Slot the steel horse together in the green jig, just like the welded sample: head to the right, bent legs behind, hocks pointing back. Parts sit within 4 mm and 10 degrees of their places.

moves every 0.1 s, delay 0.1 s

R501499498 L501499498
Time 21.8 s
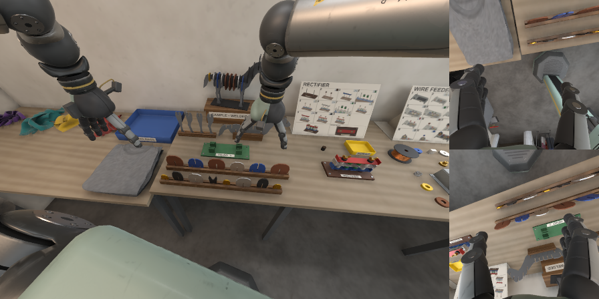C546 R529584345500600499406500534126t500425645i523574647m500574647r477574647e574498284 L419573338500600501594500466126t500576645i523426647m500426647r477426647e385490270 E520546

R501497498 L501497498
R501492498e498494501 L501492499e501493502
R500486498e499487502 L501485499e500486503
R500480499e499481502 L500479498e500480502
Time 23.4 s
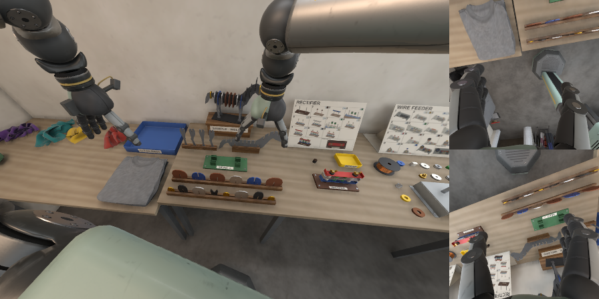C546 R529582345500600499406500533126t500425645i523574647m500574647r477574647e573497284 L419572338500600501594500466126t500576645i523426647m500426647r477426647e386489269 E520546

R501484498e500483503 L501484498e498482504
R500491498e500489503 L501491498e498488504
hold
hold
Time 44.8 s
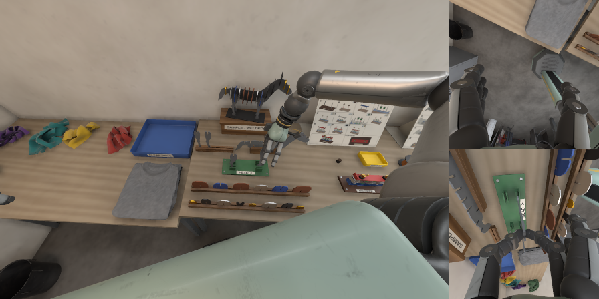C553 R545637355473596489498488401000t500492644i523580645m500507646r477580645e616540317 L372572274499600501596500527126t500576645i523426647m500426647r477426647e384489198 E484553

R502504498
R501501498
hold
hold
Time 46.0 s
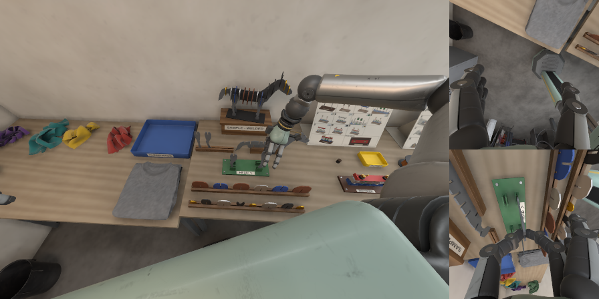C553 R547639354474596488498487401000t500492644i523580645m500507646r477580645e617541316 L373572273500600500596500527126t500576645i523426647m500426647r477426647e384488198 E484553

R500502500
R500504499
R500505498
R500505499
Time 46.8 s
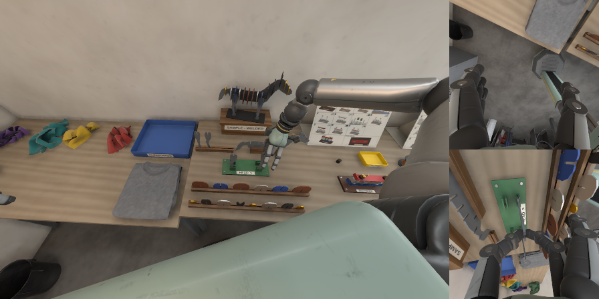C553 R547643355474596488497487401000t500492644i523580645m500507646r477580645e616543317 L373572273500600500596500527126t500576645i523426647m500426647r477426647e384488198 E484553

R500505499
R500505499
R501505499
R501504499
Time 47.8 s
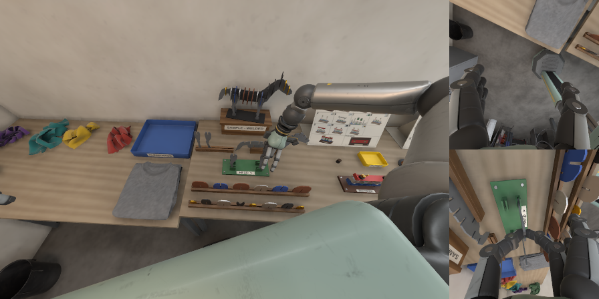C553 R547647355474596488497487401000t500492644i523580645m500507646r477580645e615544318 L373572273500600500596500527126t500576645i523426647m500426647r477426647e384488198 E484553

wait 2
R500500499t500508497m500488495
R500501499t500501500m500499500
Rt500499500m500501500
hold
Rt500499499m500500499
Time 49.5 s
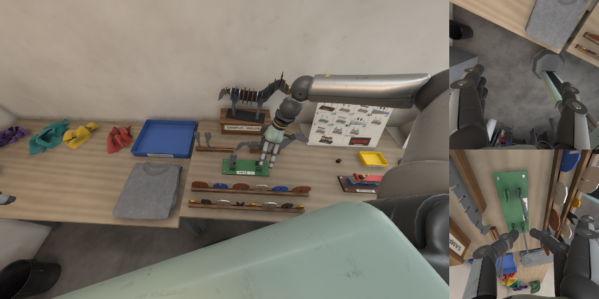C553 R540640358474596488497487401018t500482645i523594636m500517647r477594636e611542321 L372572274499600500596500527126t500576645i523426647m500426647r477426647e384488198 E484553

R447492528i500504497r500504497
R449493526
R449493526i500504497r500504497
R450495525i500504496r500504496
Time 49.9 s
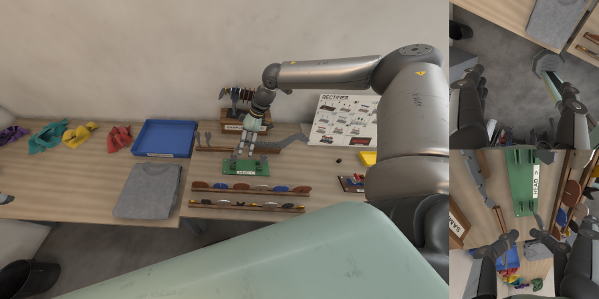C553 R516636371474596488498486401018t500482645i523598633m500517647r477598633e586538336 L373571273500600500596500527126t500576645i523426647m500426647r477426647e385488198 E484553

R449496526501499500500i500504496r500504496
R449498527
R450500526
R454506524
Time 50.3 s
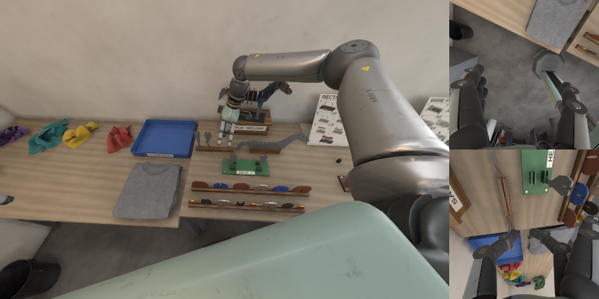C553 R493635383474596487499487401018t500482645i523598633m500517647r477598633e559540342 L373571273499600500596500527126t500576645i523426647m500426647r477426647e385488198 E484553

R461511520
R475514513
R489515507
R498510502
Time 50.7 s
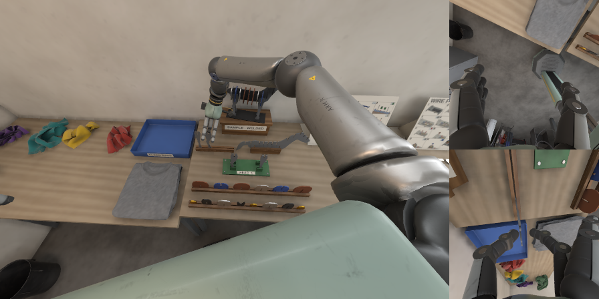C553 R478640391475596487499486401018t500482645i523598633m500517647r477598633e540547341 L373572273500600500596500527126t500576645i523426647m500426647r477426647e386488197 E484553

hold
hold
hold
hold
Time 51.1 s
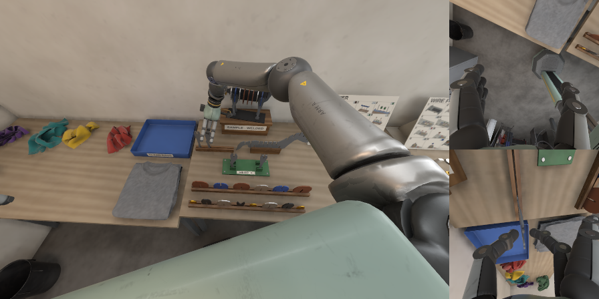C553 R477642391474596488498487401018t500482645i523598633m500517647r477598633e539547341 L373571273500600500596500527126t500576645i523426647m500426647r477426647e385488198 E484553

hold
R502500499
R503500499
hold
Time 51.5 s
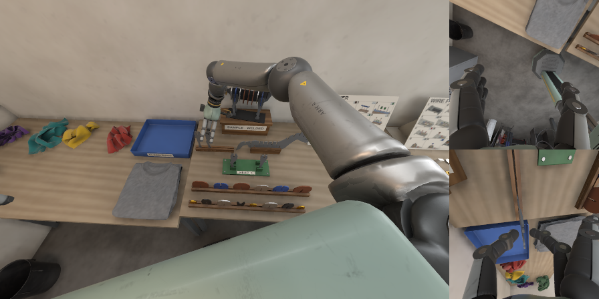C553 R478642391474596488498487401018t500482645i523598633m500517647r477598633e540548341 L373572273500600500596500527126t500576645i523426647m500426647r477426647e385488198 E484553

hold
hold
hold
R501504498t500504500m500496500
R501509498t500505500m500495500
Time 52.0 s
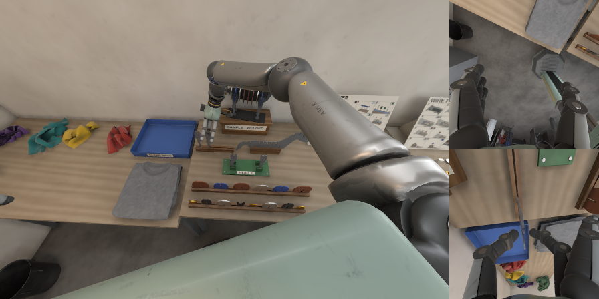C553 R478642391474596488498487401017t500482645i523598633m500517647r477598633e539548341 L373571273500600500596500527126t500576645i523426647m500426647r477426647e385488198 E484553

R501511499t500505500m500495500
R501508499t500505500m500495500
Rt500505500m500495500
R502501498t500505500m500495500
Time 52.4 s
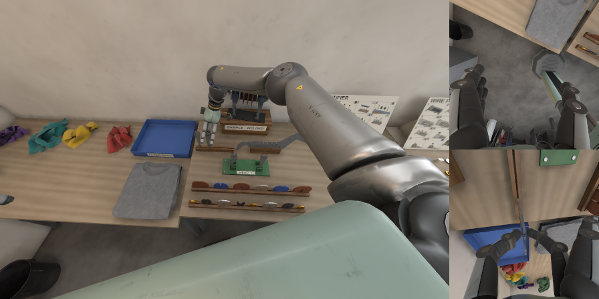C553 R477646391474596488498487401007t500487645i523598633m500512647r477598633e538550340 L373571273500600500596500527126t500576645i523426647m500426647r477426647e385488198 E484553

Rt500505500m500494500
Rt500501499m500498499
R501499499t500505497i500503497m500490495r500503497
Rt500511494i500500499m500482490r500500499
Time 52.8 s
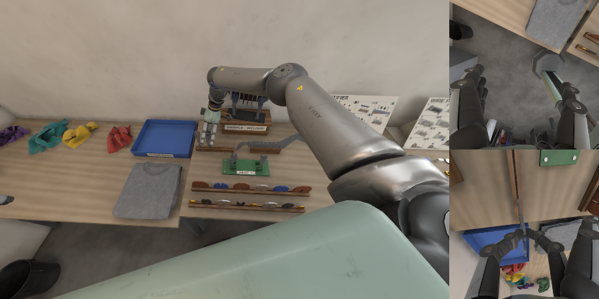C553 R478647391474596488498487401001t500490645i523598633m500508647r477598633e539551341 L373571273500600500596500527126t500576645i523426647m500426647r477426647e385488198 E484553

Rt500514493i500497502m500478488r500497502
Ri500496503r500496503
Ri500497502r500497502
Ri500498501r500498501
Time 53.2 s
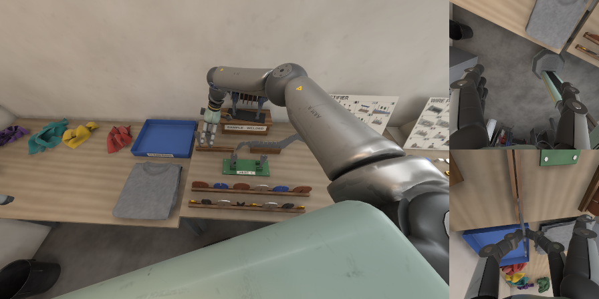C553 R477647391474596488498487401000t500491644i523590639m500507646r477590639e538551340 L373571273500600500596500527126t500576645i523426647m500426647r477426647e385488197 E484553

R502498498
hold
R502498499
hold
Ri500504498r500504498
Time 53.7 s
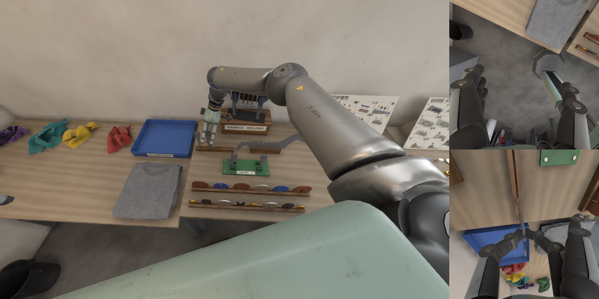C553 R478647391474596488498487401000t500491644i523585643m500507646r477585643e539550340 L373571273500600500596500527126t500576645i523426647m500426647r477426647e385488197 E484553

hold
R502497498
R502495499
R502491499
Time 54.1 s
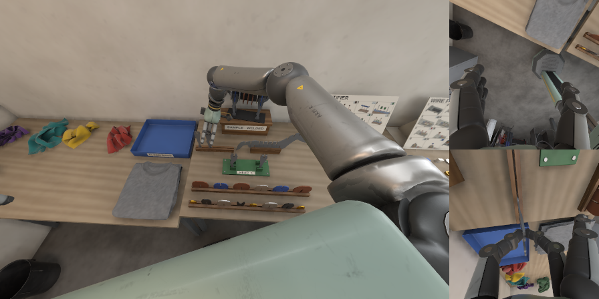C553 R478646391474596488498487401000t500491644i523588640m500507646r477588640e539550341 L373571273500600500596500527126t500576645i523426647m500426647r477426647e385488197 E484553

R502487499
R507484495
R517483487e527482502
R529485478e545483503
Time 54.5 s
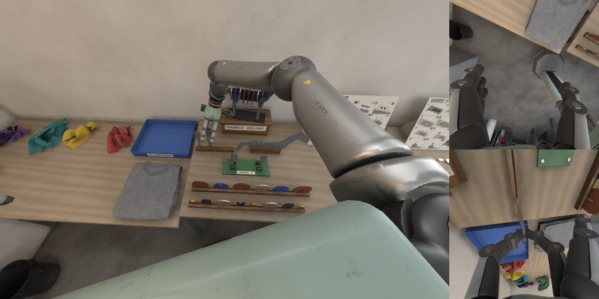C553 R481640389474596488498487401000t500491644i523589640m500507646r477589640e546545341 L373572273500600500596500527126t500576645i523426647m500426647r477426647e385488197 E484553

R540489471e558488501
R546493467e561491496
R547495465
R543498467
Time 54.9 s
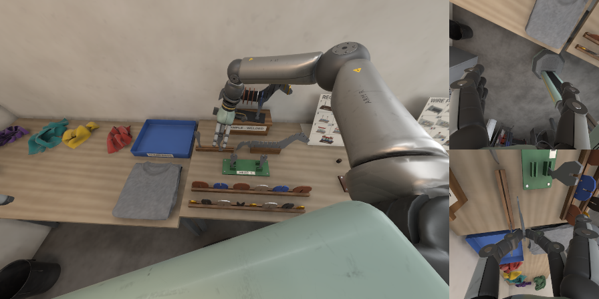C553 R498636376474596489498488401000t500491644i523589640m500507646r477589640e572539340 L373571273500600500596500527126t500576645i523426647m500426647r477426647e385488197 E484553

R537498471
R528500478
R517502486
R509502492
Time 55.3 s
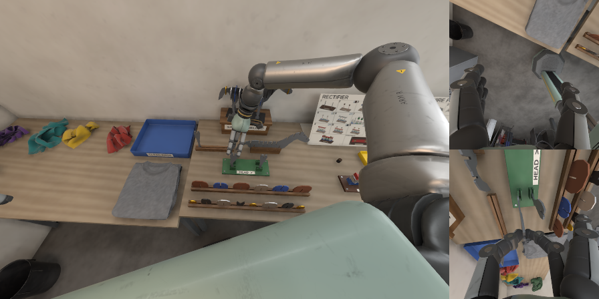C553 R510636367474596489498488401000t500491644i523589640m500507646r477589640e587539336 L373571273500600500596500527126t500576645i523426647m500426647r477426647e385488198 E484553

R505502496
R503500498
hold
R501499498
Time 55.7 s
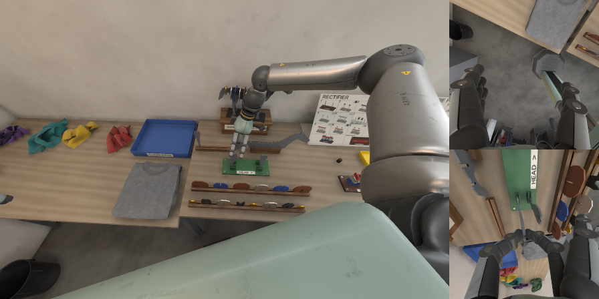C553 R512637366474596488498487401000t500491644i523589640m500507646r477589640e588539335 L373571273500600500596500527126t500576645i523426647m500426647r477426647e385488198 E484553

hold
R501499499500500501500
hold
hold
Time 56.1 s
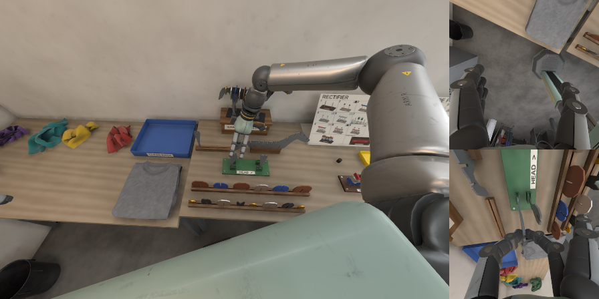C553 R512637366474596488498487401000t500491644i523589640m500507646r477589640e589540335 L373571273500600500596500527126t500576645i523426647m500426647r477426647e385488198 E484553

hold
hold
R500500499
hold
hold
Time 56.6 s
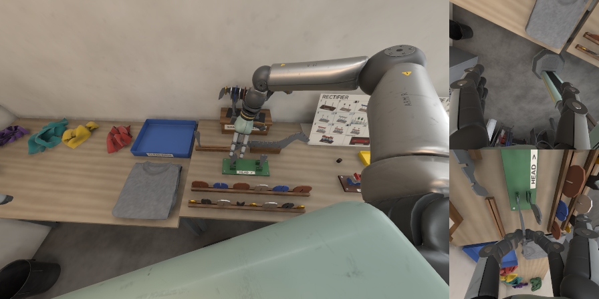C553 R512637366473596488499487401000t500491644i523589640m500507646r477589640e589540335 L373571273500600500596500527126t500576645i523426647m500426647r477426647e385488198 E484553

hold
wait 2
R500500499
R500501499
R500501499
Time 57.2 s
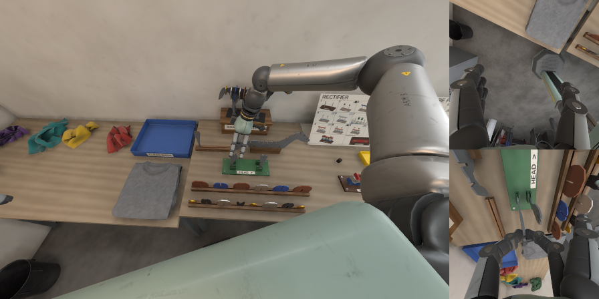C553 R512638366473596488499487401000t500491644i523589640m500507646r477589640e588540335 L373571273500600500596500527126t500576645i523426647m500426647r477426647e385488198 E484553

R500501499
R501502499
R501503499
R501504499
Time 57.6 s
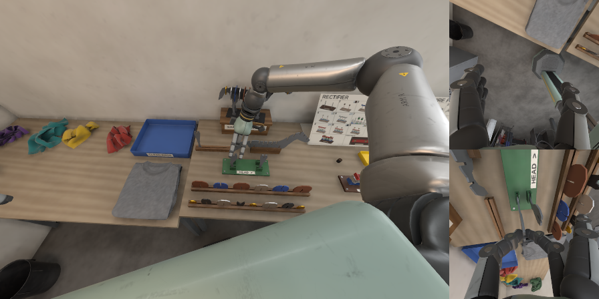C553 R511639366474596488499487401000t500491644i523589640m500507646r477589640e588541335 L373571273500600500596500527126t500576645i523426647m500426647r477426647e385488198 E484553

R501505499
R501505499
R500504499500501501500
R500504499
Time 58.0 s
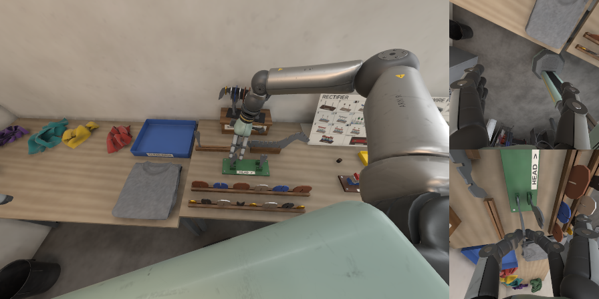C553 R511641366473596488498487401000t500491644i523589640m500507646r477589640e588542335 L373571273500600500596500527126t500576645i523426647m500426647r477426647e385488198 E484553

R501505499
R501505499
R501505499
R501504499
